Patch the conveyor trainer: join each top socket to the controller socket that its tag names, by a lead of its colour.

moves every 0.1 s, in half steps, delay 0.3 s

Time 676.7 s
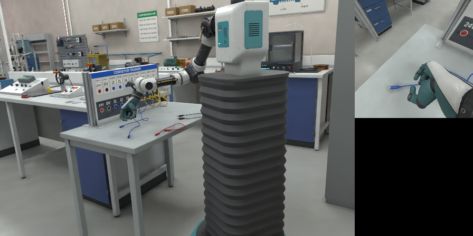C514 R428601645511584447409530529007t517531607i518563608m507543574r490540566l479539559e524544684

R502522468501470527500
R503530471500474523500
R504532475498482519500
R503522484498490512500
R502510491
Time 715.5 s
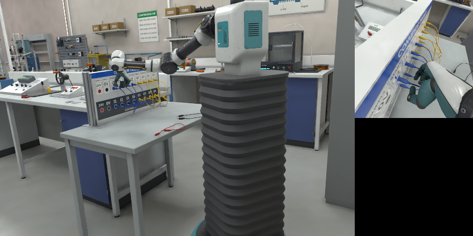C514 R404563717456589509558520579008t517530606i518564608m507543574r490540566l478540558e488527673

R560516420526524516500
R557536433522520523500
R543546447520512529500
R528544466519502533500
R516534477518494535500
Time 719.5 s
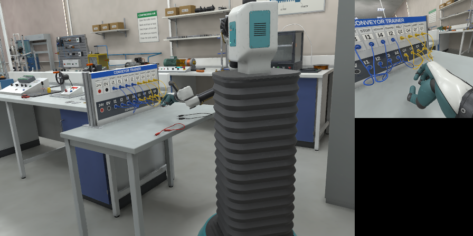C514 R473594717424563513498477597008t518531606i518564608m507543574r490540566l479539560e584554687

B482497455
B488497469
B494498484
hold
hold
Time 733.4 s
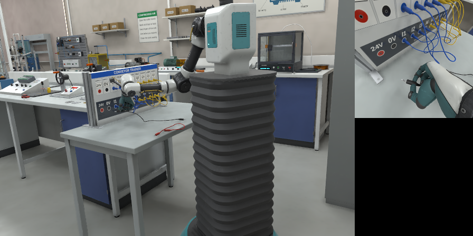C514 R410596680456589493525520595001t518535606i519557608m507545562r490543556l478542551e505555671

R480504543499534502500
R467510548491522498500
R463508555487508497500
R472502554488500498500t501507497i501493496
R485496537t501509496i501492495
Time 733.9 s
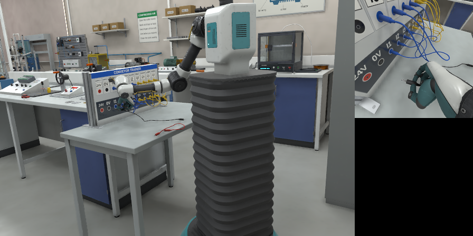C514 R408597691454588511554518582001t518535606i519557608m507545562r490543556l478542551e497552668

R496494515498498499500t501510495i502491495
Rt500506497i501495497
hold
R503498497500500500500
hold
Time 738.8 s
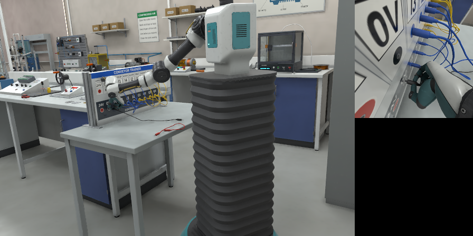C514 R390598710450586513558522578000t517535606i518556608m507545562r490543556l478542551e476537663

R504494498t500496501i499503500
R509498492
R514500486t501498500
R519500482499498502500t501501499i500502500m500499503r500498502l500499501
R518498484500496503500m500498507r500499503l501497503
R514498488r500499503
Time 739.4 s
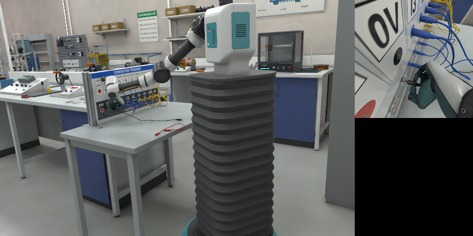C514 R390598710450586513558522578005t516532607i518559608m507545562r490543556l478542551e477538664

Rm500500506l500499504
Rm500500505r500499505l500500503
Rr500499505
R503496500m499500503r500500504l501500502
Rt500504501i500495500r500500504l500500503
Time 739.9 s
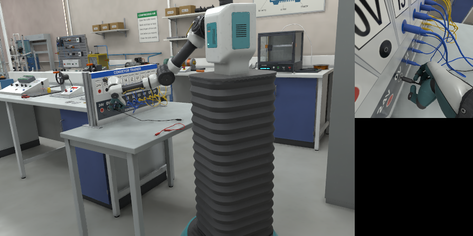C514 R393598707449585512556523579004t517533606i518561608m507543569r490541559l479539554e482542666

Rl500500503
R503498500i500495500
Rt501502500i501495500
Ri501494500
Rt500497499i500499499
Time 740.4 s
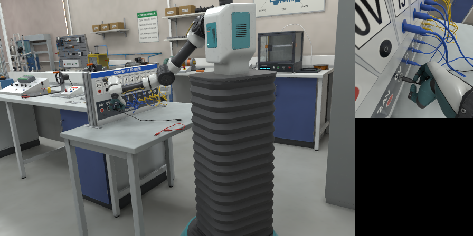C514 R393598707449585512556523579000t517535606i518558608m506543574r490540566l478539559e482542666

Rt500504497i501494496m500500499r500500499l501500499
Rt501511494i502489493m500500497r500500497l501500497
Rt502516492i503485491
R504494498t502514492m500500497r500500497l501500497
Rm500500497r500500497l501500497
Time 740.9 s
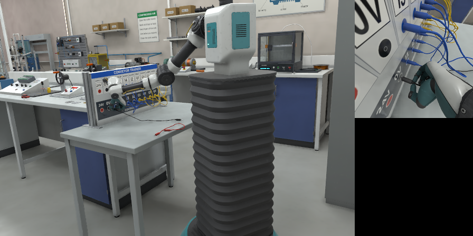C514 R393599707449585512556523579000t517536606i519554608m506543574r490540566l479539559e482542665

R503494500t502513492i503486491m500500497
Rm500500497r500500497l500500498
Rm500500497r500500497l500500498
R500494500
R497494500m500500497r500501497l500501498
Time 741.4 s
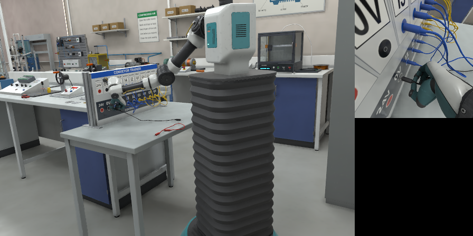C514 R393599707449585512556523579000t518539605i519553607m506543569r490540561l480539555e482542666

R494494501
R490492502500500500500t502514492i503485490m500501498r499501498
R485492506r499501499l500501499
R484490507m500501499
R482490509t502512494m500501499r500502499
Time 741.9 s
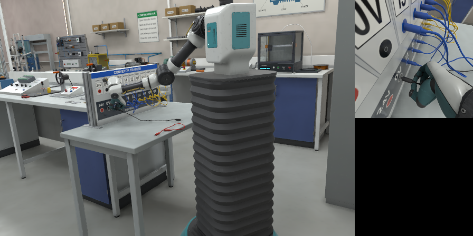C514 R393599707449585512557523579000t518539604i519553607m506543564r491541557l479540552e481542665

R482484509t503512493l500501500
R481484508
Ri503486491
R482482509t503512493
Rt503513493
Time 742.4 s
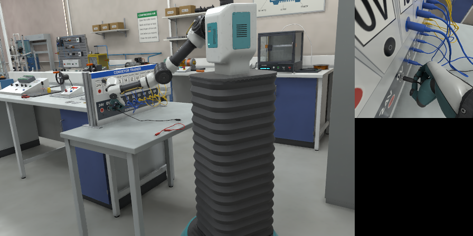C514 R392600707450586512557522579000t517542603i520551606m506545563r490543556l478541551e478539663

Ri503485490
Rt504514492
R496480502
Rt504514491
R497480500t503509494i502490492m500499503r500499502l500499501
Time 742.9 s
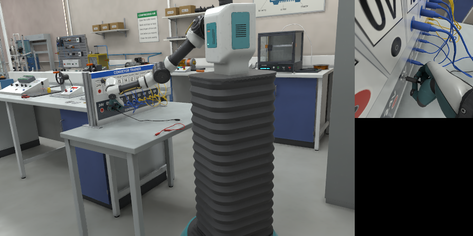C514 R390600708450586512557522579000t516542605i519551607m506545562r490543556l478542551e477538662

Rt502498499i500502497m500499504r500499504l500499503
R500482500t502491503i499510500m500497509r500497507l501497506
R503482500t502489503i498511500m500499510r500498507l501498507
R510486498t501491501i499508499m500500509r500499505
R514492496t500497499i499504498m500501507r500500502
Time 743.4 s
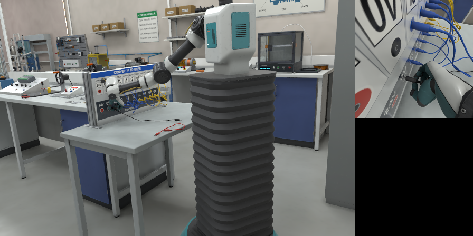C514 R390599708449585512557523579000t516541605i519553608m506544564r490542559l478541553e477539663

R518498494m500501505r500500502
R518498494i500499500
Ri500497500m500501500
Rm500500499
Ri500498500m500500498
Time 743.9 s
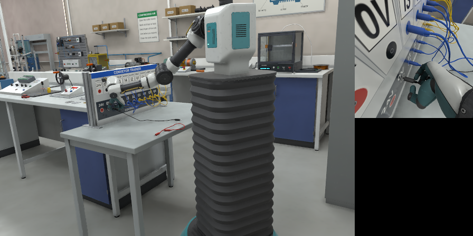C514 R392598707449585512557523579007t517532606i518565607m506543576r490540565l479539559e480541665

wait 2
R504494501t500504500i501495500
hold
Ri501495500
Rt500502500i500495500
R503496500i500495500
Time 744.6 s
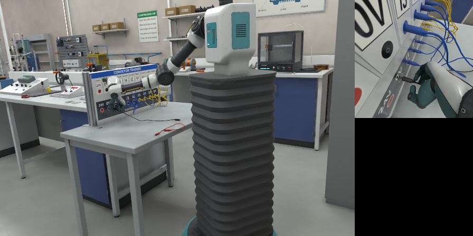C514 R393598707449585512557523579004t517533606i518561608m506543574r490540566l479539559e482542666

Rt500497500i500499500
R500494500t501503497i501495496m500500498r500500499l500500499
R497494500t502512493i503488492m500500497r500500497l500500498
R493494502t502517490i503484489m500500497l501500497
R489492501t502514493i503487492m500500497r500500497
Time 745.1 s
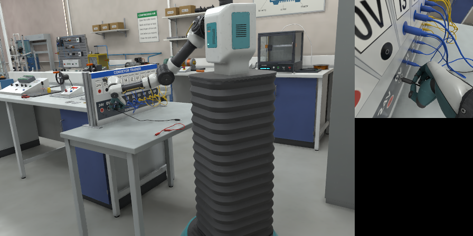C514 R393598707449585512557523579000t517536607i519555608m506543574r490540566l479539559e482542666

R486490504t502515492i503486492m500500497r500500497l501501497
R482490506i503486491m500500497r500500497
R481490508m500500497r500500497l500500498
R480490509t503515492i503485491m500500497r500500497l500500498
hold
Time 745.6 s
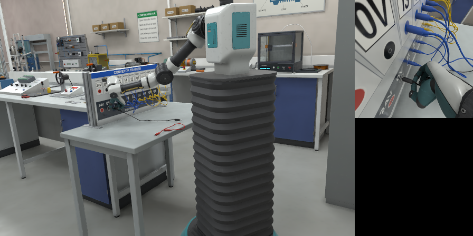C514 R392598707450586512557522579000t517538605i519553607m506544570r490540562l479539556e480540664

Rm500500497r500501498l500501498
hold
hold
R492488501m500501498r499501499l500501499
R496488499
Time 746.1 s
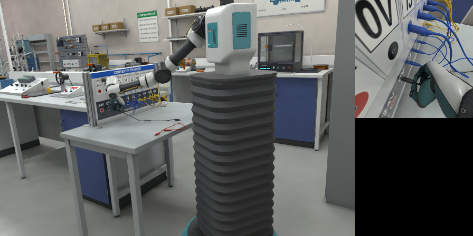C514 R391598708450586512557522579000t516539605i519554607m507544566r490540558l479540553e477539663

R500490497
R502490494t503515491i503484490r500501499l500501499
R502490494
hold
hold
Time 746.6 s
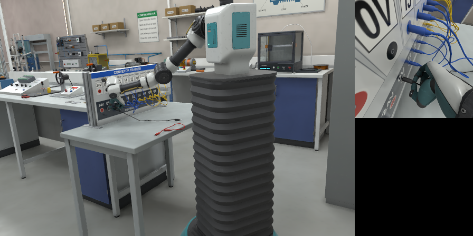C514 R391598708449585512557522579000t517539605i519554607m507545563r490541557l478541551e479540664

Rr500501500
R498490499t501509494i502490493m500500502r500500501l500499501
Rt500499500i500501498m500498507r500499503l501498505
R501490498t500492502i499509500m500500508r500498508l501498508
R504486498t500490502i499509500m500500506r500499505l501498507
R508482499i499508500m500500502
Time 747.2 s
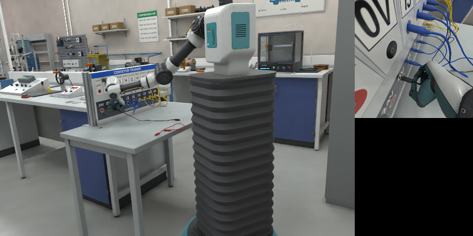C514 R391598708449585512557523579000t518540605i519554608m507544564r490542557l478541551e480540664

R513478500t500496500i499504500m500500502r500500502
R514474498502500501500i500501500m500500503l500500501
R519472489507502508500t500500499i500499500r500500502
R523472478512506514500r500500502
R537470463518508522500i500499500
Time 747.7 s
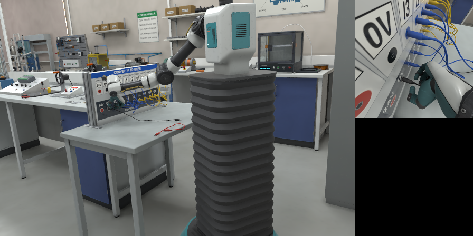C514 R392595708449585512557522579009t518530607i517565608m507544572r490541564l479539559e481541666

R553468453520508529500
R576474441518504532500
R590486436512498530500
R592502443506488521500
R581512457507478508500
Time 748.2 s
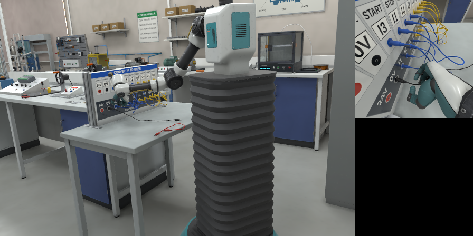C514 R400588701437574524557522579009t518530606i518564608m507544574r490540566l479539559e493549670

R552508480510468498500
R526502500515464491500
R508496509518464487500
R508500506518464484500
R510502498517464483500
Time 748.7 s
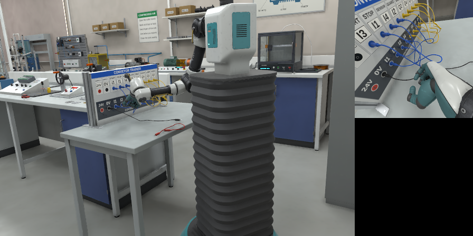C514 R417589691427566519542522588009t518530606i518564608m507544574r490540566l479539559e517556676

R513504493514466483500
R515504491514466483500
R516504490515466481500
R517502488517464483500
R518502487517464483500
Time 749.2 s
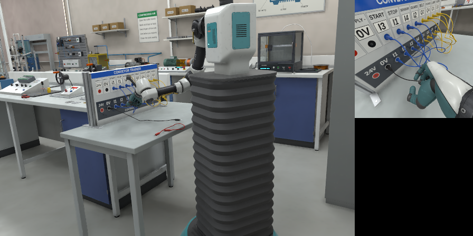C514 R419590692432573507516505599009t518530606i518564608m507544574r490540566l479539559e524553684

R520502485517464483500
R520502485517466483500
R521502484518466484500
R520500485518466484500
R520500485519466482500
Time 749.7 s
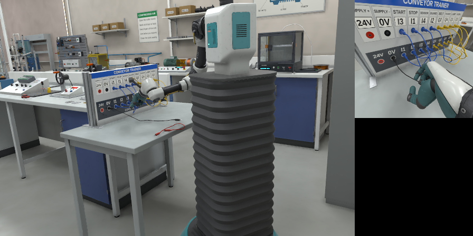C514 R423591689441581500490493599009t518530606i518564608m507544574r490540566l479539559e530550690

R520500485519466482500
R521502484518466484500
R521500484518466484500
R521500484518466484500
R521502484520466485500
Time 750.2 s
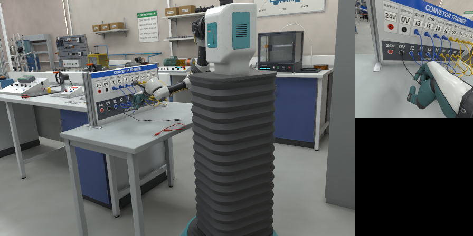C514 R429593686455589499458480589009t518530606i518564608m507544574r490540566l479539559e535547695

R518502484518466487500
R518502484518468487500
R516500487514472488500
R512500489510480490500
R506500492507488495500
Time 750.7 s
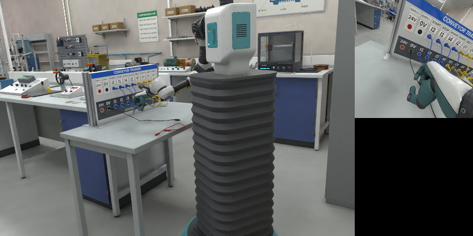C514 R434594683465594501435475572009t518530606i518564608m507544574r490540566l479539559e538543700

hold
R500498497
hold
hold
B498502503
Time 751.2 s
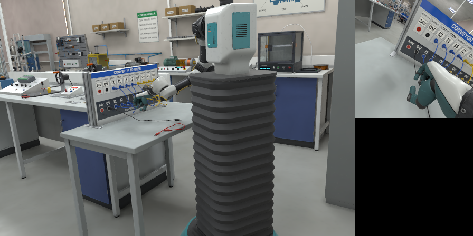C514 R437594681471596504424474559009t518530606i518564608m507544574r490540566l479539559e540540702

B491509510
B481518520
B471526530
B465531536
B462533538
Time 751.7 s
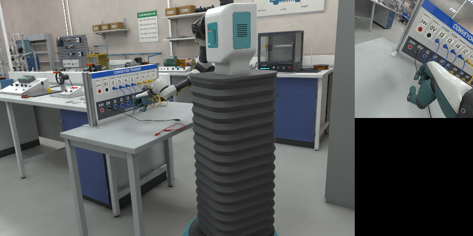C514 R437595679471596504423475558009t518530606i518564608m507544574r490540566l479539559e540540701

B464532536
B470527531
B478520523
B488510513
hold
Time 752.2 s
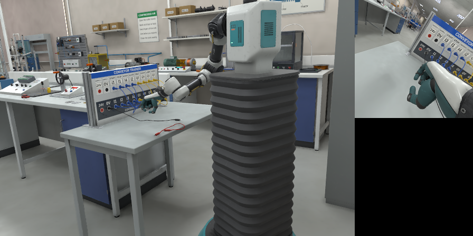C514 R454594656470595500416474548009t518530606i518564608m507544574r490540566l479539559e551540692

hold
hold
hold
hold
hold
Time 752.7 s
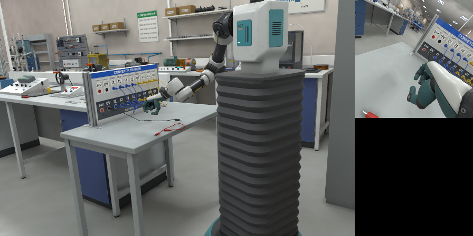C514 R456595651471596499414474545009t518530606i518564608m507544574r490540566l479539559e554540689

hold
hold
hold
hold
hold
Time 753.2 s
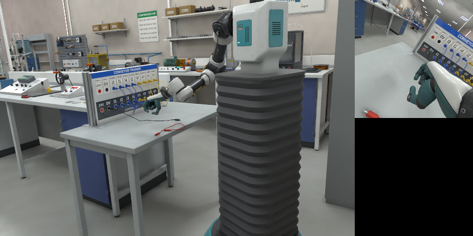C514 R457594651470595499415474545009t518530606i518564608m507544574r490540566l479539559e554540690

R514500486494500498500
R528504471489502494500
R542514457480504489500
R547522448474506487500
R546532442471506485500
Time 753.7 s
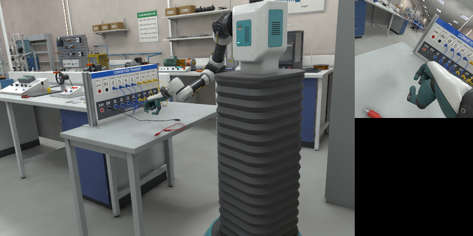C514 R458594650471596497414476545009t518530606i518564608m507544574r490540566l479539559e554540690

R538542443473504486500
R522548456479504488500
R509548473488502490500
R502532488
R499512494498500496500
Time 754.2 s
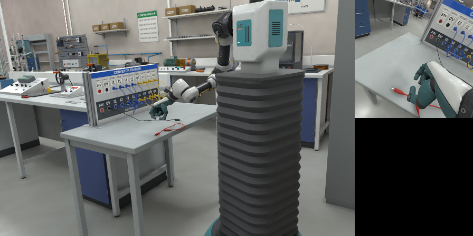C514 R468602637481596479415495552009t518530606i518564608m507544574r490540566l479539559e564547682

hold
hold
hold
hold
R498498499
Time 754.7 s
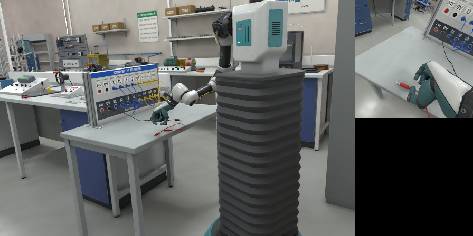C514 R469608635485596475415500553009t518530606i518564608m507544574r490540566l479539559e565551677

R496500499
hold
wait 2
R496510492
R494526488
R494540485
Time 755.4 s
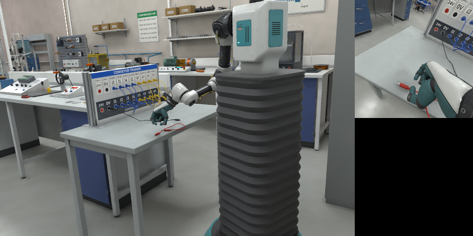C514 R469608635485596475415500553009t518530606i518564608m507544574r490540566l479539559e565551677

R496544486
R494542488
R495536491
R497526495
R498518496
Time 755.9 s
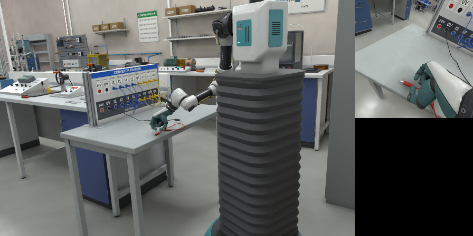C514 R467615633485596475415500553009t518530606i518564608m507544574r490540566l479539559e566555671

hold
Rt500500501
hold
Rt500504499i500496499m500500499r500500499l500500499
Rt500508497i501493497m500500497r500500497l501500497
